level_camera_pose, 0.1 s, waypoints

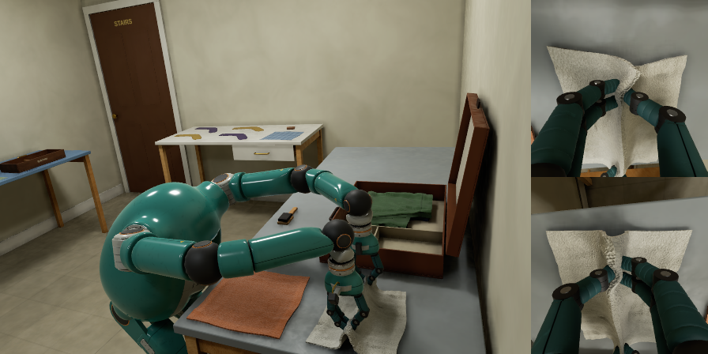R 133 649 781, 6 100 -3, -90 6 43, 0, tips 0 -11 145, 12 4 146, -12 5 147. L 216 649 953, 6 100 -2, 89 -6 -45, 0, tips 0 10 145, 12 -7 146, -12 -6 146. Base. Camera 1506, -3 31 95, 99 10 0
R533662445506600497410506543000t500500500i500500500m500500500 L554662488506600498589494455000t500500500i500500500m500500500 B500500500

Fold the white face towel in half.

R534658445509600496410510543000t500532479i500474485m500474484 L555658488509599496589490455000t500467479i500525486m500523487
